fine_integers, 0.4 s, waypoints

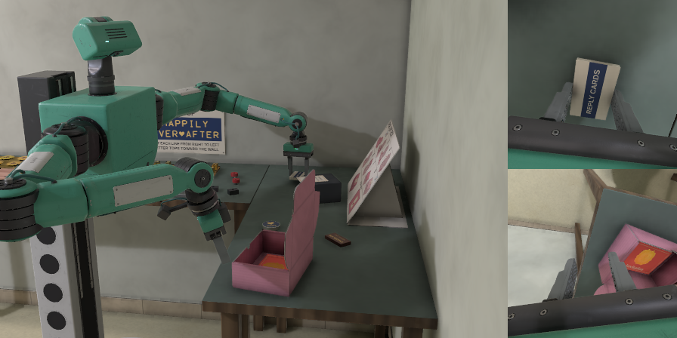R 490 -315 146, 24 21 -95, -45 89 8, 44. L 514 680 37, 2 0 -100, -99 11 -2, 53. Base. Camera 843 -1488 714, -22 93 -29, 97 23 -1
48978,-31539,14631,-6479,27783,2156,4390,51420,67970,3704,-20851,23363,-246,5256,0,0,0

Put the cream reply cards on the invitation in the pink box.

48961,-31556,14636,-6473,27773,2184,4390,51415,67964,10780,-20863,23381,-256,4795,-19,-20,0
